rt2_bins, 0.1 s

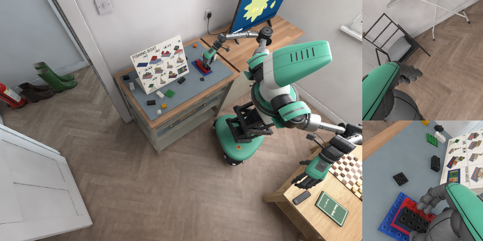R 332 -470 75, 0 1 -100, 95 32 0, 38, tips 15 20 124, 24 73 125, 6 74 125, -10 39 63, -21 39 58. L 245 500 265, 0 1 -100, -77 -64 0, 96, tips 15 12 123, 21 -106 124, 4 -106 125, -13 -107 122, -28 -104 102. Base. Camera 865 476 1054, -16 -44 -88, -96 26 4

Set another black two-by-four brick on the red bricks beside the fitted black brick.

0 130 111 134 128 128 126 93 129 124 128 128 133 128 128 132 128 128 128 128 128 128 128 128 128 128 128 128 128 0 128 128 128 128 128 128 128 128 128 128 128 128 128 128 128 128 128 128
